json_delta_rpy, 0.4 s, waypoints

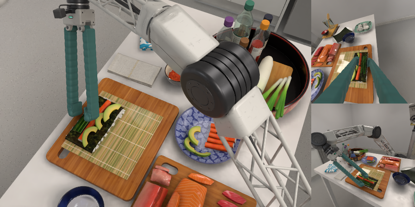R 744 535 71, -60 22 -77, 68 64 -35, 46. Camera 184 472 904, 52 -16 -84, -31 -95 0

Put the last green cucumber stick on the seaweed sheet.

{"arm": {"position": {"x": -5.5, "y": -5.0, "z": -2.6}, "rotation": {"roll": 0.0, "pitch": -0.2, "yaw": -0.1}}}
